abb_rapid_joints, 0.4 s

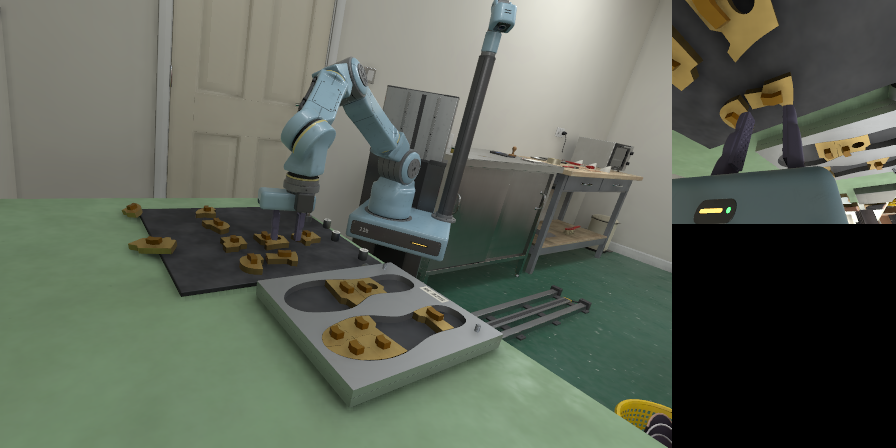R joints 27 54 36 72 -53 75 -47, 683 -90 68, 0 1 -100, -61 79 1, 35. Torso joints 402. Camera 1356 172 336, -92 -25 -31, -31 94 17
MoveAbsJ [26.5,54.2,35.9,72.0,-52.5,74.9,-46.9], vmax, fine, tool0;
g_MoveTo 35.0;
Set_torso [401.9];

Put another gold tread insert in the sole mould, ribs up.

MoveAbsJ [25.9,55.4,34.9,72.9,-52.5,72.1,-43.2], vmax, fine, tool0;
